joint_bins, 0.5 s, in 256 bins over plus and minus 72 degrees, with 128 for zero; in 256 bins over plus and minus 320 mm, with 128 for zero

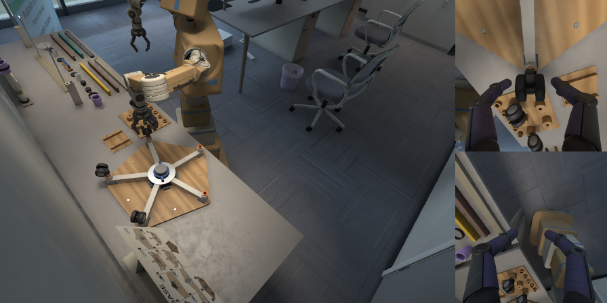R joints 133 57 -128 129 -76 16 -29, 302 -362 189, 0 0 -100, -100 -9 0, 46, tips 0 -31 146, 0 31 147. L joints 113 50 -124 126 -68 2 -7, 309 324 108, -1 0 -100, 98 20 -1, 68, tips 0 43 146, 0 -42 146. Torso joints 502. Base. Camera 194 1295 1067, -22 -61 -76, -97 24 9

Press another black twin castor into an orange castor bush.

127 128 128 128 129 127 128 92 128 128 128 128 128 128 134 104 144 126 124 146 201 137 128 128 128 128 128 128 129 128 128 128
